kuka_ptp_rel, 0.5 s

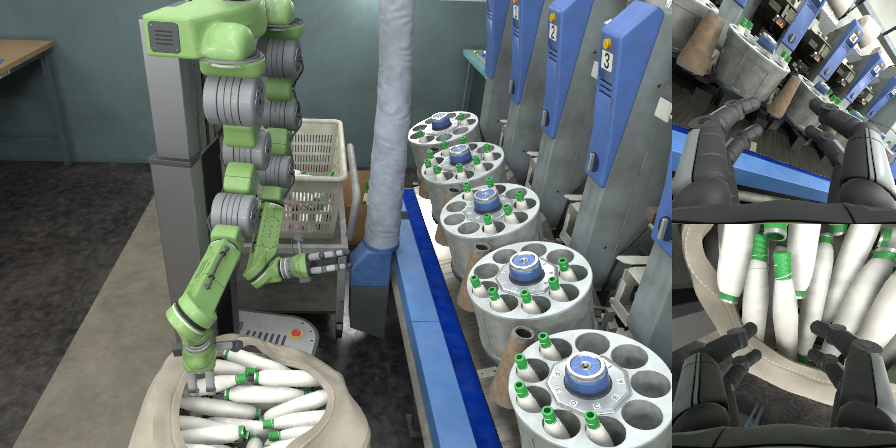R joints 88 -29 66 49 43 -133 33, 64 -472 642, -10 32 -94, 28 -90 -33, 58, tips 18 -37 146, 18 37 146, -18 37 147, -18 -37 147. L joints -90 -6 20 36 33 127 25, 323 -70 723, 96 4 28, -12 -85 52, 54, tips 18 35 147, 18 -35 146, -18 -34 147, -18 35 147. Torso joints 608. Base. Camera 464 -1323 1566, -12 86 -50, 99 15 3

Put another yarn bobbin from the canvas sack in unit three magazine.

R: PTP_REL {A1 -0.94, A2 3.00, A3 -6.74, A4 -0.48, A5 -5.51, A6 6.82, A7 -4.40}
R: GRIP(50.6)
R: SET_thumb({thumb_x 0.0, thumb_y 5.0, thumb_z 0.1})
R: SET_index({index_x 0.0, index_y -5.1, index_z 0.1})
R: SET_middle({middle_x 0.0, middle_y -4.8, middle_z 0.2})
R: SET_ring({ring_x 0.0, ring_y 5.3, ring_z 0.0})
L: PTP_REL {A1 0.01, A2 0.08, A3 -0.03, A4 -0.05, A5 0.01, A6 -0.02, A7 -0.01}
L: GRIP(54.1)
